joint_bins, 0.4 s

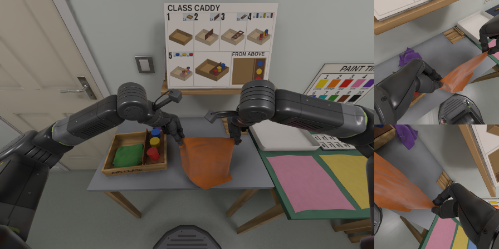R joints 92 46 -78 125 69 -104 68, 397 -180 237, -20 -22 -95, 98 2 -21, 0, tips 14 39 125, 24 47 125, 7 49 126, -10 43 56, -22 42 50. L joints 74 36 -62 120 72 -84 78, 394 24 240, -32 -38 -87, -94 18 28, 0, tips 16 -39 126, 25 -49 125, 7 -49 127, -10 -43 56, -22 -42 51. Torso joints 297. Base. Head 0 42. Camera 94 0 611, 72 0 -70, 0 -100 0

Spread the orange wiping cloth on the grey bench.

128 127 128 126 127 128 128 0 128 128 128 128 128 128 128 128 128 128 128 128 128 128 128 127 129 128 127 128 129 126 0 128 128 128 128 128 128 128 128 128 128 128 128 128 128 128 128 128 128 128 128 128
